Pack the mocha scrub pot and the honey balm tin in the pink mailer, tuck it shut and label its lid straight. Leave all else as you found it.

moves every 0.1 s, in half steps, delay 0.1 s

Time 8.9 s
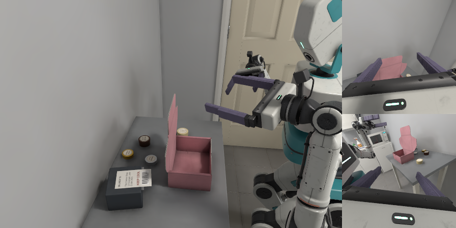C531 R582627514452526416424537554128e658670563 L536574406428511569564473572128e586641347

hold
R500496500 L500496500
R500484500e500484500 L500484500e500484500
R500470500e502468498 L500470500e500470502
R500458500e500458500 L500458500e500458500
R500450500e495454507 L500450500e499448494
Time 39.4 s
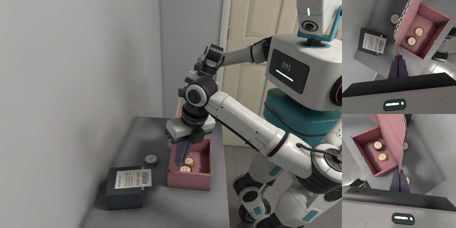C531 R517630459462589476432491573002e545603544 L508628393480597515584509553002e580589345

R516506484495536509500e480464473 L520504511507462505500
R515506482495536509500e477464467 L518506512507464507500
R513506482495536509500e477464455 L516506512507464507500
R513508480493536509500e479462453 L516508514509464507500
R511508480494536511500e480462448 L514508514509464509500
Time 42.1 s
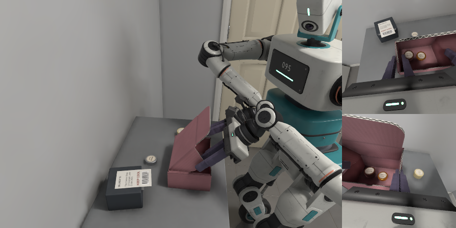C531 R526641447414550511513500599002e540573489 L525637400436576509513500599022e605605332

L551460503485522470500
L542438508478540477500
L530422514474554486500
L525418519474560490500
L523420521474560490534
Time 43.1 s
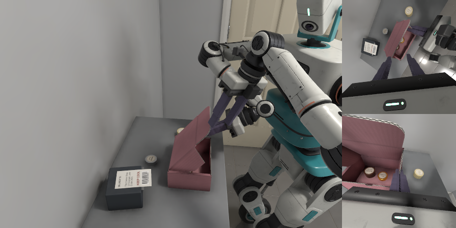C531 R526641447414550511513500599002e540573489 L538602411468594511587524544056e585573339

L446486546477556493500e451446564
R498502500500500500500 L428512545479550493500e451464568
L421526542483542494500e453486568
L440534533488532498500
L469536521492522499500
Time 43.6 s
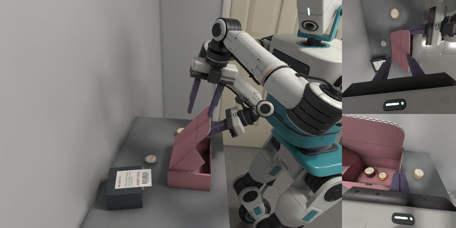C531 R526641447414550511513500599002e540573489 L521603423480598504598521493056e571560359

L503534508496512501500
L526534498
L532540495
R500500500 L524548496
L512554498
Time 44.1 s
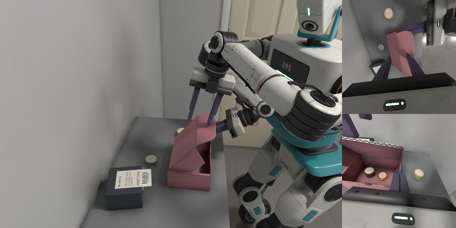C531 R526642447413549511513500599002e540573488 L525612424479598503597521487055e571564357

L500556498
L486552500500500502500
L476548502501498506472
L470540502502498516500
L472532502501500520500
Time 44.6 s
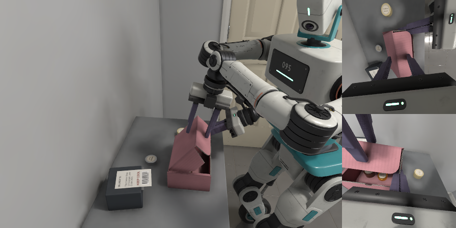C531 R526641447414549511513500599002e540573489 L522624424476597503596524488056e571570355

L480518503502500516500
hold
L498510500
hold
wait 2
R502500498498498498514
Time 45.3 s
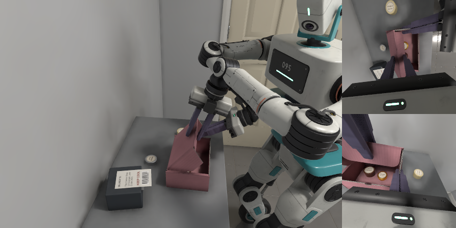C531 R526641447414549512514499599002e540573488 L520627425467594504594533488029e572573353

hold
hold
hold
hold
hold
R512498498499500494500e502488498
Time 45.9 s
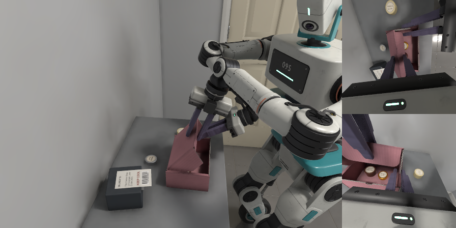C531 R527641447414550511513500599016e540573489 L520627425467594504594533488029e572573353

R536494497497500482500e505462495
R548488509499490478500e503436510
R544484536499474482500e502416538
R524486553502464486484e495414574 L500508498501498506500
R499488549506456487500e494426610 L508516497500498516500
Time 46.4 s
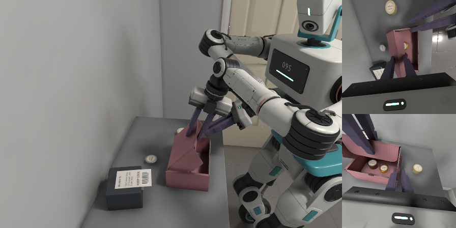C531 R535639450421561502503500600016e540560492 L520627425467594505594533488029e572573353

R478490530508452485500e502436637 L514524496502500526500
R466490513510452482500 L516530496505500532500
R460488506511452480500 L516532496505498534500
R462490504513452478500 L516532496505498534500
R462490504513452478500e543490623 L514532498505500534500
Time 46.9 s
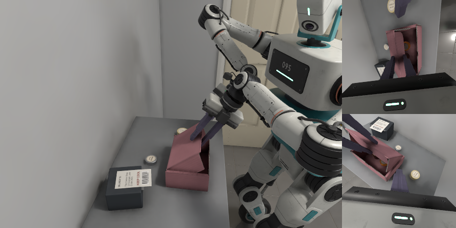C531 R530636457436573475460496592000e543544529 L523632424445583507582555489029e578578346

R464488503511450480500e539504601 L512530498505500532500
R466488503510452482500e531508572 L510528499504500528500
R466488503508458485500e517518548 L508524499505500521500
R476490502506468489500e504524530 L510514499503500506503
Re500514512 L518504497497500482500
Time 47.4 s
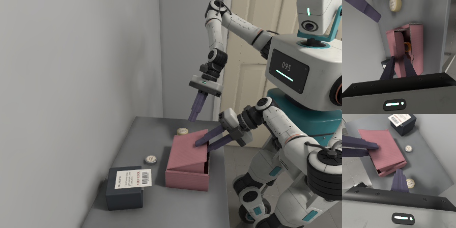C531 R520632459465585461425499566000e552544553 L526639424424564510563577492029e583590342

L526498496495498468512
L530498496496498462500
R500500500500500500500 L532502497496500460540
L532504497494500462500
L534512497496500470517
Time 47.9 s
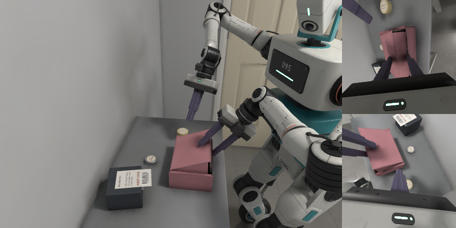C531 R519632459469586460421500561000e552546554 L533640423443582507581558490063e581583343

L532524495497500478500e496492503
L524534496498500486500
L514540498
L508538499
L504530499
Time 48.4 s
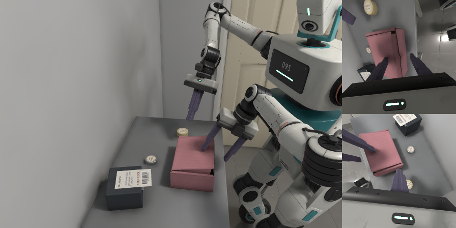C531 R519632459469586460421500561000e552546554 L540647422458591505590542488080e580584344

L502522500
L500514500
L500508500
hold
hold
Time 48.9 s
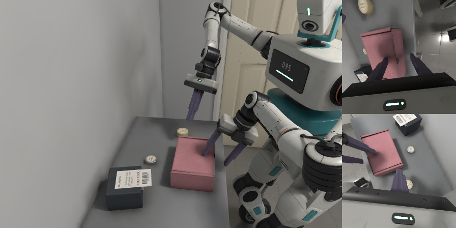C531 R519632459469586460421500561000e552546554 L540651422457590505590543488081e580585344

L500480500
L498454498502502498465
L482434490507506505500
L465430479514510512500
L444448464525516519500
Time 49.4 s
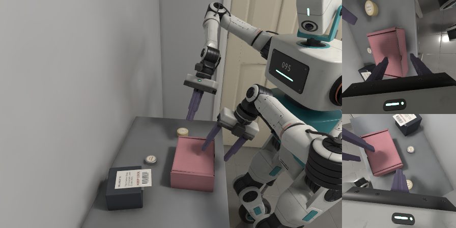C531 R519632459469586460421500561000e552546554 L538642421457590508589544488080e582581342

L426470452532522524500
L419482445534526527500
L421488447535524529500
L430496454530522528500
L441502458526518522500
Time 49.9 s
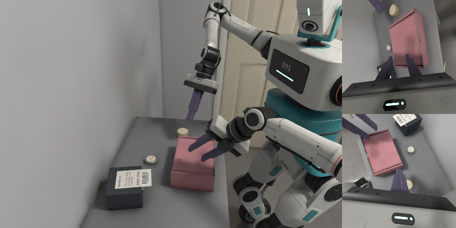C531 R519632459469586460421500561000e552546554 L520634409444572541575565487046e608584326

L446506462523516521500
L446510464523516521500
L446516465523516521500e496566515
L447518467523518521500e488588526
L446522464523518521500e474594540
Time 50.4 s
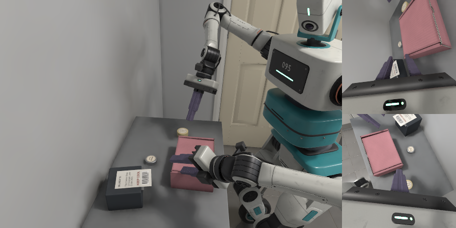C531 R519632459469586460421500561000e552546554 L504636398441548565559581493046e613594325

L444524460526518522500e455586553
L450522465523516521500
L462516473516510516500
L480508485507504509500
hold
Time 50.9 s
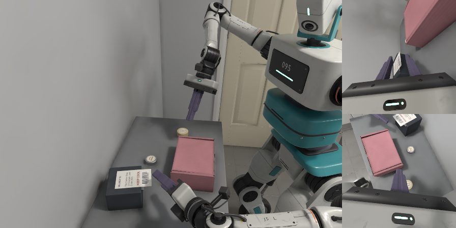C531 R519632459469586460421500561000e552546554 L491641389446522581543590504046e601614339

hold
L481502511500500500500
L463504526500502500500
L462502532
L472498526498500498460
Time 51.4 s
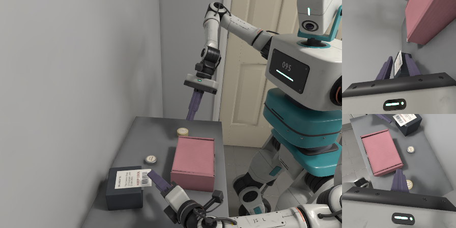C531 R519632459469586460421500561000e552546554 L486642391447520582542591504046e596614343

L486498516500500498460
L493500505500500500460
hold
L500498500500500500469
hold
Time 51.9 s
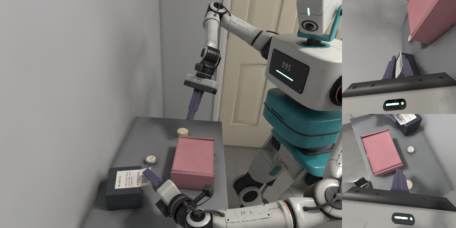C531 R519632459469586460421500561000e552546554 L482642395448521583542591504001e591614346

hold
hold
hold
hold
L506482499
L512460500
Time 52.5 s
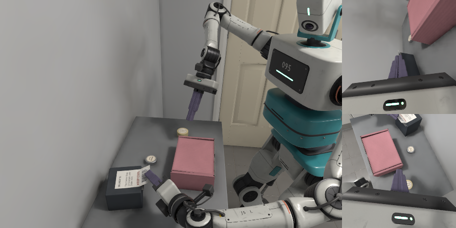C531 R519632459469586460421500561000e552546554 L482642395448521583542590504000e591614346

L526444500
L543442506
L562452521500504500500
L576464535500508502500
L582482549500514502500
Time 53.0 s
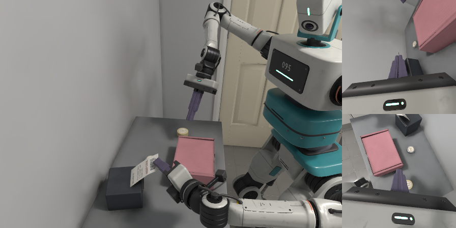C531 R519632459469586460421500561000e552546554 L492629397448522583543590503000e602610336

L581494557502516500500e538494480
L580500561502518500500e532492483
L582502561500518500500
R500500500 L580500559500518500500
L575500556500516500500
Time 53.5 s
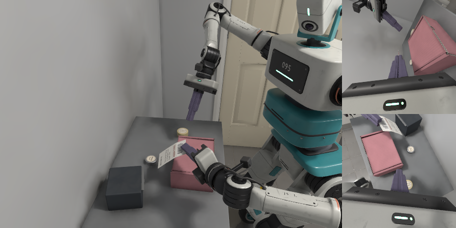C531 R519632459469586460421500561000e552546554 L514626412460521589542591498000e613608330

L559500544500514500500
L543500530500510500500
L520500515
L507500505502502500500
L500500500
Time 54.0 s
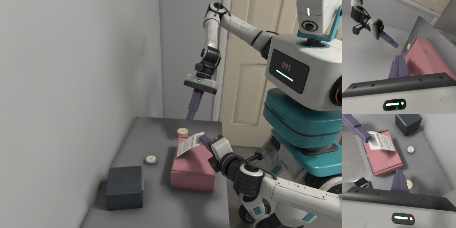C531 R519632459469586460421500561000e552546554 L528626422468521592542591493000e618608329

hold
R499500496 L500502500
R495504481 L504516501
R490510459 L508530503500498500500
R486514435 L514534500
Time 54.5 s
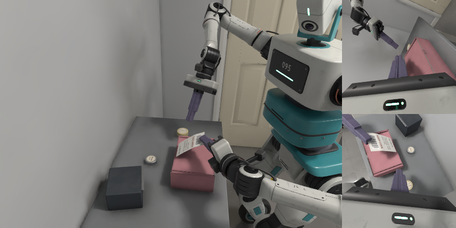C531 R518632457469586460421500561000e551546553 L528628422469521593542591494000e618609329

R482516420e463498416 L518534497
R481518414e466502408 L518536497
R481520412e471512411 L514536498
R481518416e478516416 L510534499
R483518424 L506528499
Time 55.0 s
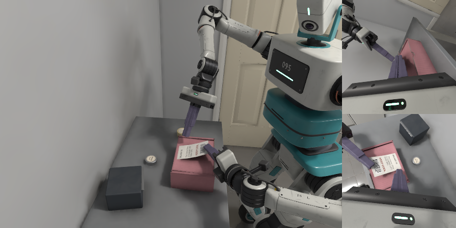C531 R513637436470587461421500561000e542547530 L533637422468520593542591494000e622612330

R488520445 L504516499
R491524469
R496526488
R500526498
R500514500 L500500500
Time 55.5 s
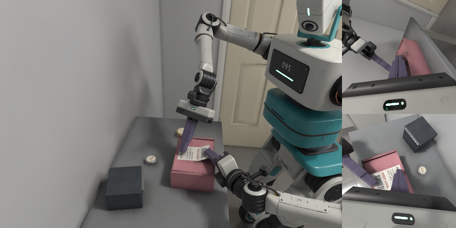C531 R511643423469587460421500561000e539553517 L533641422468521593542591494000e623613330

hold
hold
L500498500500500500514
L500496500
L500496500
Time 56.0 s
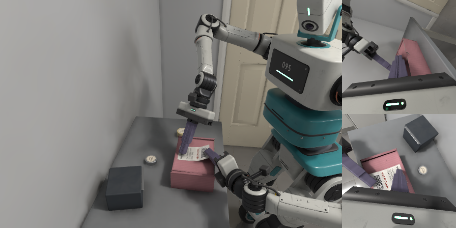C531 R511644423469586460421500561000e538553517 L534641422468521592541591494000e623613330

L500496500
L500496500
L499496496
L503494477
L506488457
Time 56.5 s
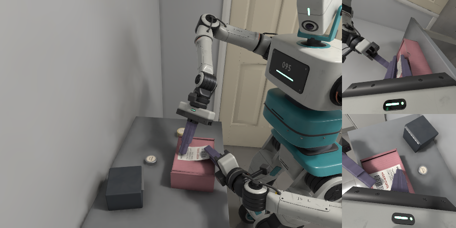C531 R511644423469586460421500561000e539553517 L534640421468521593541591494014e624612329

L505480441
R498504500 L500474429500498498540
R500494500 L491468423499494492540e517458481
R504486499 L482464420500488486540e515454482
R532484495 L480468432501480480540
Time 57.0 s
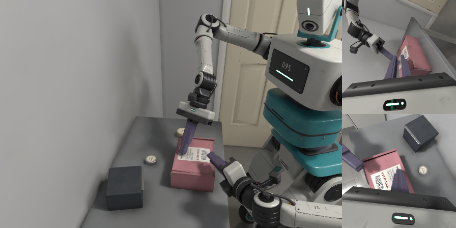C531 R511644423469586460421500561000e539553517 L534634405466522592544590495014e628605326

R560494493 L478474447500476476540
R547508493e504490485 L477476455500476474520
R520522497 L477480457500476474500
R504518499 L477480457500476474500
L478480459500476474500
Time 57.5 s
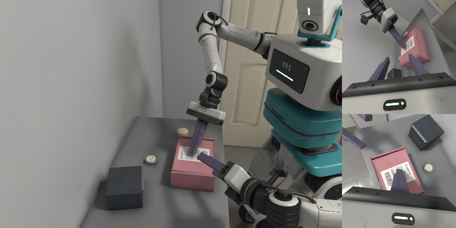C531 R520644421469586460421500561000e539551515 L527626388453532582565576507070e633593322

R502494500 L480482461500476476500
R508484499 L483484466501480480500
R532484495 L491490479501488490500
R556494494
R546510493e503496479 L500502500500500500500
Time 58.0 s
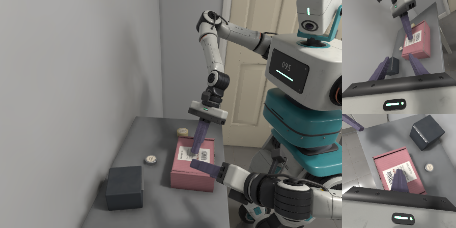C531 R525642421469586460421500561000e540549514 L523622380446541574574564519070e634589321

R519522495
R504518499
R500508502
hold
hold
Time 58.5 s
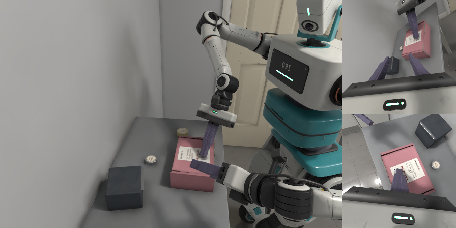C531 R529645420469586460421500561000e540550512 L523622380446540574574564519070e634589321

R501484504
R502462512502504500540 L500500500
R504448538500514500540
R510450565498522500540e520458552
R512458583498528500540e523458559
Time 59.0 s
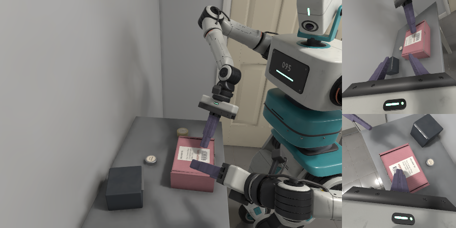C531 R530637426466586462425500566010e541545516 L523622380446540574574564519070e634589321

R512466591500532502540e523466559
R512468593500534502530e525472561
R514468593500534500500e529474560
R514468593500534500500e533474562
R511470587500532502500e533478558
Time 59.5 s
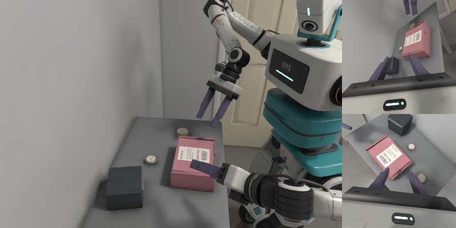C531 R534627451455585473448500585070e548536533 L523622380446540574574564519070e634589321

R511476571500524502500e529484546
R507484549500518500500
R502494526
hold
R500500500
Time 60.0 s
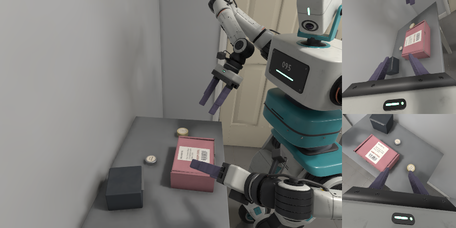C531 R535622464451585480463501593070e555533545 L523622380446540574574564519070e634589321

hold
hold
hold
hold
hold
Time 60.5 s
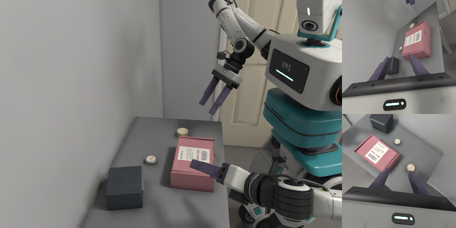C531 R536622464451585480463500593070e555533545 L523622380446540574574564519070e634589321

hold
hold
hold
hold
hold
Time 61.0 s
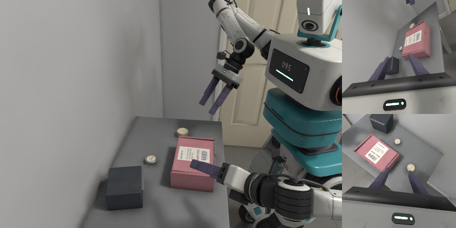C531 R536622464451585480463500593070e555533545 L523622380446540574574564519070e634589321

done
